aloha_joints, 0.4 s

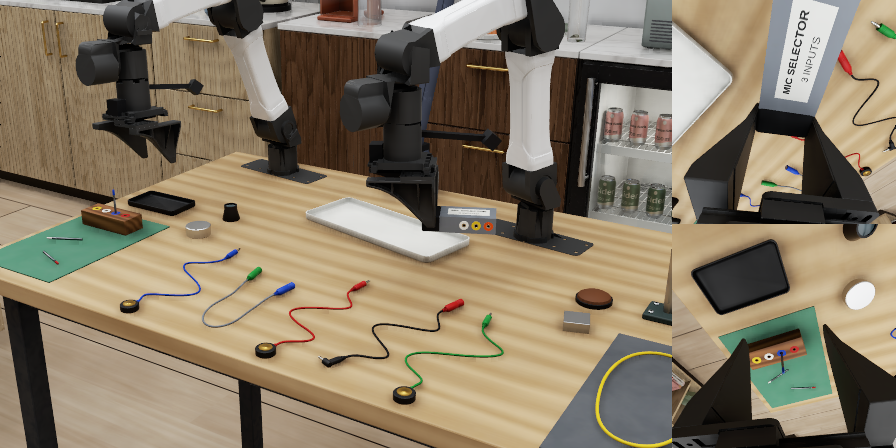R joints -1 22 78 77 86 -2, 398 -294 121, 5 7 -100, -2 100 7, 75. L joints 17 5 101 72 94 -43, 329 263 112, 3 6 -100, 87 50 6, 48. Camera 1395 962 597, -71 -60 -37, -64 77 -1
[0.290, 0.092, 1.771, 1.261, 1.635, -0.758, 0.64, -0.014, 0.377, 1.369, 1.341, 1.500, -0.032, 1.00]

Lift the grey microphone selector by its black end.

[0.503, 0.312, 1.543, 1.280, 1.648, -0.655, 0.51, -0.014, 0.377, 1.369, 1.341, 1.500, -0.032, 1.00]
